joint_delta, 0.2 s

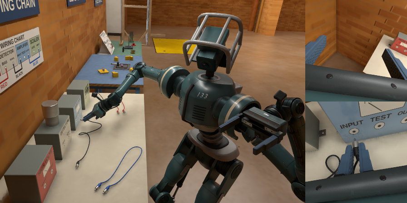R joints 7 87 -30 119 -161 58 89, 462 -489 64, 68 -41 -61, -50 -86 1, 12. L joints -8 62 79 142 -93 87 21, 315 393 404, 97 -6 -24, -8 -100 -5, 110. Torso joints 378. Base. Camera 817 704 755, -51 -75 -43, -84 55 5

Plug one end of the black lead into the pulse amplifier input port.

R508481503479503495476489 L500500500500500500500500 B500500500
